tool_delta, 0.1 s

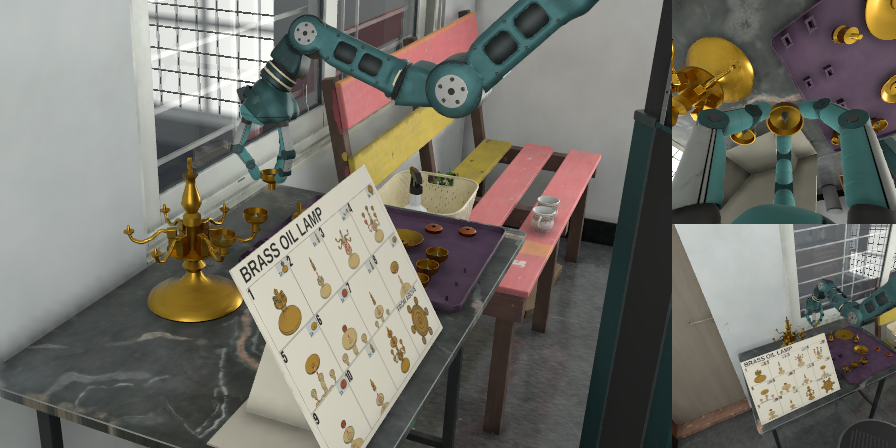R -100 516 1415, 2 100 -6, 99 -1 10, 36, tips 0 -25 152, 23 14 152, -23 13 152. Base. Camera 718, 1 40 92, 100 -3 0

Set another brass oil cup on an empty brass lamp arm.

R503438490503501520485t500508497i490494496m510494496 B500500500
